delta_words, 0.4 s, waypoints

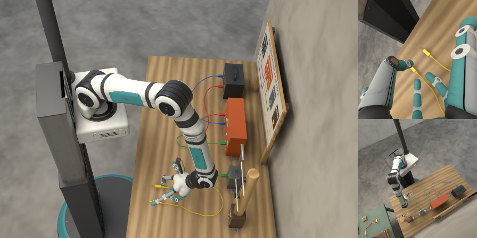R 22 1510 791, -61 77 19, 70 63 -33, 40, tips 0 -28 147, 112 -36 130, 16 22 146, -17 23 146, -113 -37 129. Base. Camera 1600, 4 79 61, 100 -5 0

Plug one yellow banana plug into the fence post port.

R left 18 down 31 near 33 tipaway 6 ccw 15 tipleft 8 open 1t500500500i502499498m500500500r500501500l500500500 B500500500
